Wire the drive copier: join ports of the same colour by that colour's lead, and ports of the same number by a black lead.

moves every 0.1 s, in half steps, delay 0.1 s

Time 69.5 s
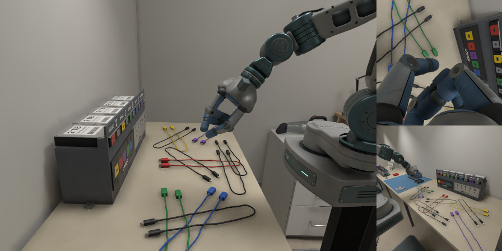C519 R519552398437577488464484592009t500486658i477500596m500514658r516500626e619469385

R519500494479522506500e528500502
R518500496481518506500e524500502
R514498497486514505500e520500504
R510498499488510503500e514500503
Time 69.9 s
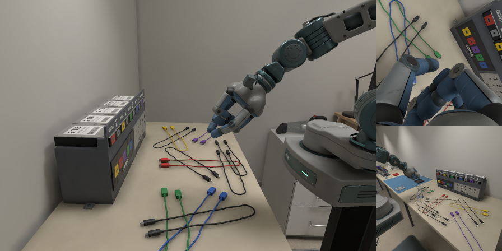C519 R522552397432572487478496597009t500486658i477500596m500514658r516500626e624469386

R506500499492506501500e510500503
R504500498496504502500
hold
R500500500
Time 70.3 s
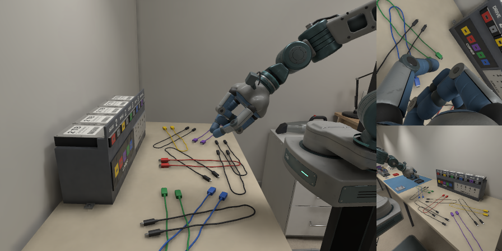C519 R523551397430571487481500598009t500486658i477500596m500514658r516500626e626469386

hold
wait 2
Re495500490
Re490502479
Re488504477
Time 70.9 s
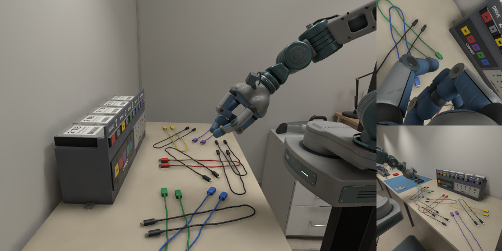C519 R523551397430571487481500598009t500486658i477500596m500514658r516500626e625469384

Re490504477
R500486502500500496500
R498456500501500490500
R498428500503500484500
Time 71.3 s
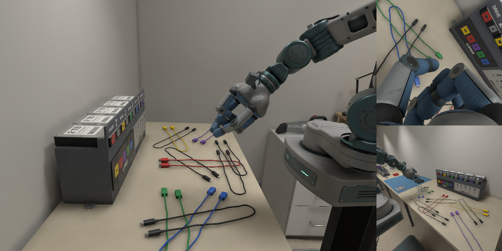C519 R523549397432572487482500598009t500486658i477500596m500514658r516500626e625470380

R498410500504498480500
R496414500504500480500
R496432502503500484500
R498456500501500490500
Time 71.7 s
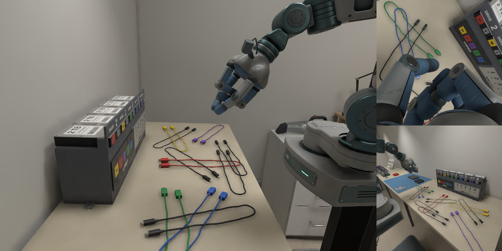C519 R523532397442581489481500598009t500486658i477500596m500514658r516500626e626470380

R498482500501500494500
hold
R500500502
hold
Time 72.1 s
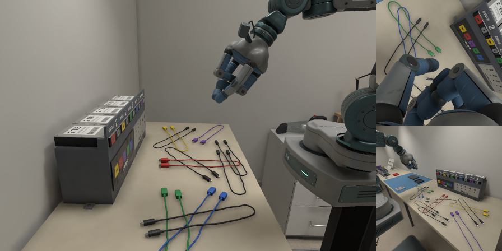C519 R523528397445583490482500598009t500486658i477500596m500514658r516500626e625470380

R501506506500504502500
R504522518500516502500
R507536533500526502500
R510544541500534502500
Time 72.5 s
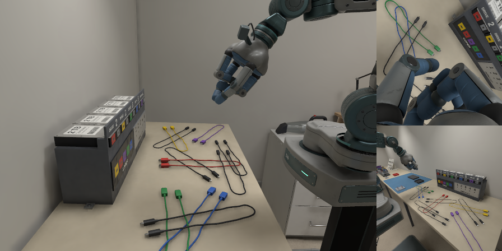C519 R523531399444582494489500599009t500486658i477500596m500514658r516500626e627470380

R512548545500538502500
R512548545500538502500
R510548547502538502500e502508500
R510550547502538502500e497504506
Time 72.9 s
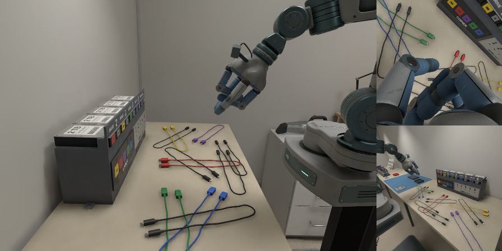C519 R526541409443581508516501599009t500486658i477500596m500514658r516500626e628471380

R510550547502538502500e490494517
R512550547502538502500e480486524
R510548547502538502500e470486525
R508550547502540502500e462488525
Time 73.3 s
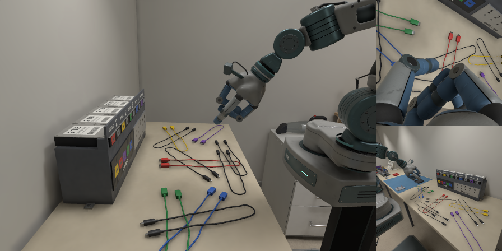C519 R528552420446580525542500591009t500486658i477500596m500514658r516500626e624469384

R510550545502540502500e454494524
R510550545502538502500e448498520
R508550547502538502500e442504517
R506550547502538502500e435510514
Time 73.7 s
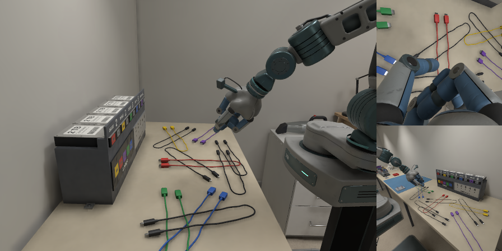C519 R530563430454579540566501575009t500486658i477500596m500514658r516500626e613469388

R508550547502538500500
R508550547504538500500
R508550547504538500500
R508550547502538502500
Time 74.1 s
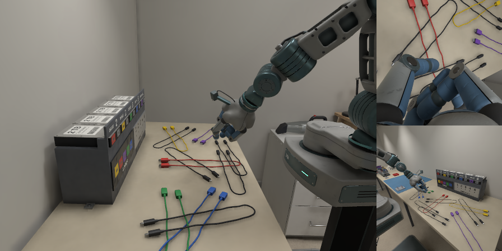C519 R532574441467578553584500554009t500486658i477500596m500514658r516500626e597472390

R506550547502538502500
R506550547502538500500
R506550547502538500500
R506548547502536500500
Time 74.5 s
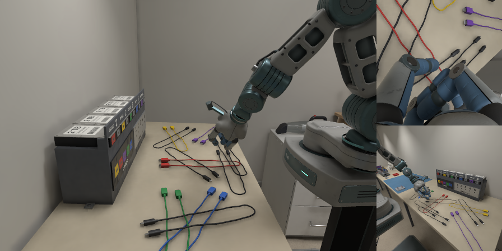C519 R534584451483577561596500528009t500486658i477500596m500514658r516500626e580478394

R506542541502532500500
R505532531502524500500
R504520520502514502500
R501508510502506500500
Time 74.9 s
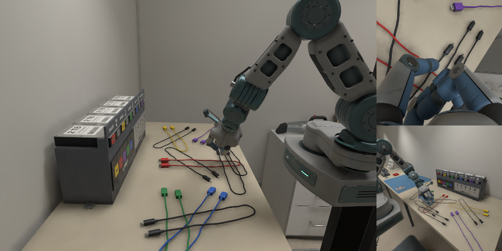C519 R536592459496577564600500507009t500486658i477500596m500514658r516500626e569484398

R500500502
R500500498500500500500
hold
R501506510
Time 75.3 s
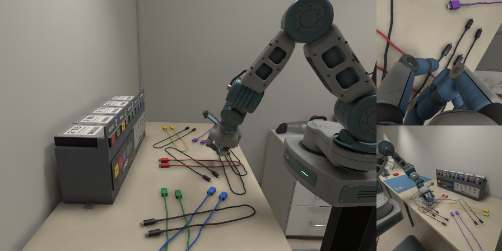C519 R536593460497576565600500505009t500486658i477500596m500514658r516500626e568484398

R501522532
R502534546498502500500e479524536
R502540546
R501538534
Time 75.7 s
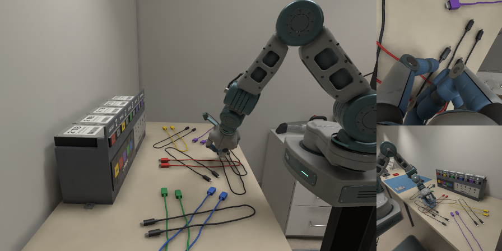C519 R536598467497577564600500504009t500486658i477500596m500514658r516500626e564489404

R502532520
R505522510
hold
R504508500t500499500
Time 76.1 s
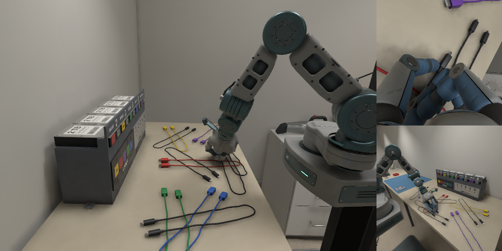C519 R537603470497576565600500504007t500487657i477500596m500513657r516500626e561491407

Rm500502501
Rt500498500
Rt500516493m500482488
Rt500522488m500479486
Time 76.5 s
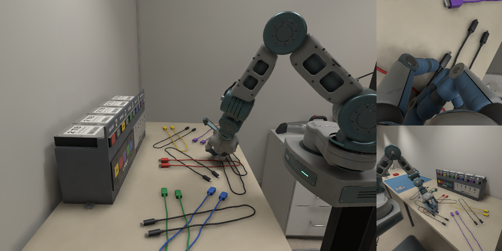C519 R537603471497576565600500504003t500488656i477500596m500511656r516500626e561492407

R502506500498500500500
R502504498t500515491m500484489
hold
hold
